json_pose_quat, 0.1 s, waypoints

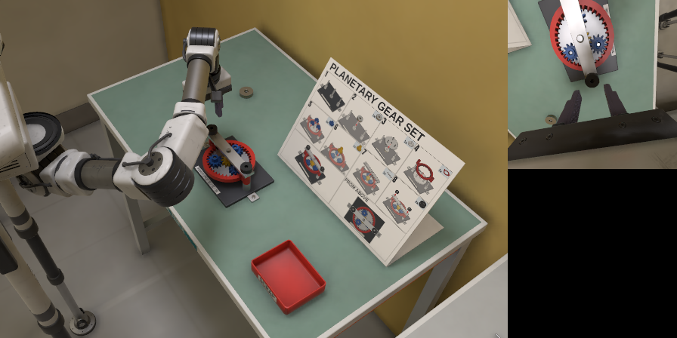R 653 32 991, 0 0 -100, -99 -11 0, 42. Base. Camera 311 -909 1932, 29 59 -76, 90 -44 0
{"arm": {"position": [0.653, 0.032, 0.991], "rotation": [0.001, -0.743, 0.669, 0.001], "gripper": 0.042}, "base": [0.000, 0.000, 0.000]}

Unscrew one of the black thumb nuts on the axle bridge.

{"arm": {"position": [0.651, 0.027, 0.976], "rotation": [0.001, -0.747, 0.665, 0.002]}}
